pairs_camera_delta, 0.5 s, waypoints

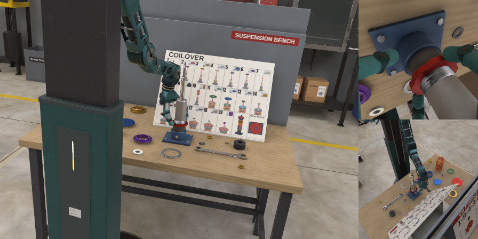R -17 10 1614, 26 96 0, 63 -17 -75, 75, tips 0 -37 151, 38 22 151, -49 28 153. Base. Camera 692, 9 -92 -37

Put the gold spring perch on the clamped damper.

position x=+2 y=+3 z=-7 rotation rx=-0.4 ry=+1.6 rz=+0.6 grip=+26 thumb thumb_x=+0 thumb_y=-21 thumb_z=+2 index index_x=+13 index_y=+7 index_z=+2 middle middle_x=-2 middle_y=+1 middle_z=+0 | base forward=+0 left=+0 turn_left=-0.1
